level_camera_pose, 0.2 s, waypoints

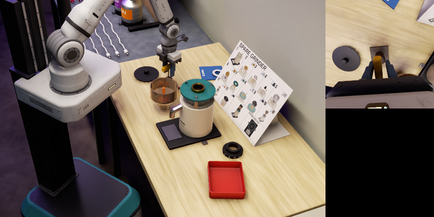R 29 1248 1735, 0 100 0, 67 0 -74, 34. Base. Camera 1343, 0 64 76, 100 0 0
R507812684500600500567500426034 B500500500

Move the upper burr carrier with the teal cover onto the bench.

R507807684
